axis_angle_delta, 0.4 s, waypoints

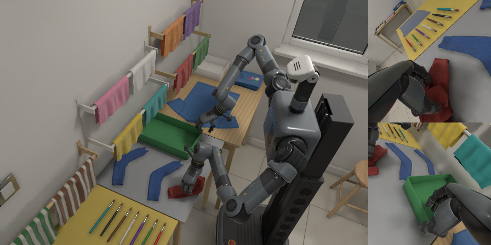R 408 -212 126, -1 -1 -100, 97 22 -1, 35, tips 17 21 124, 26 72 125, 6 72 125, -15 73 121. L 464 110 40, -6 -14 -99, -39 -91 15, 45, tips 17 -16 124, 26 -77 125, 6 -77 125, -15 -78 121. Base. Camera 465 1039 1346, 4 -73 -68, -99 -12 7

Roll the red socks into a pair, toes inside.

right position: 0.0 0.0 0.0; gripper: 3.5; thumb: 0.0 0.0 0.0; index: 0.0 0.1 0.0; middle: 0.0 0.0 0.0; ring: 0.0 0.1 0.0
left position: -0.1 -0.2 -0.3; rotation: 0.92 -0.39 0.00 3.0; gripper: 3.9; thumb: 0.0 -0.4 0.0; index: 0.0 0.2 0.0; middle: 0.0 0.2 0.0; ring: 0.0 0.5 0.0
base: 0.0 0.0 0.0
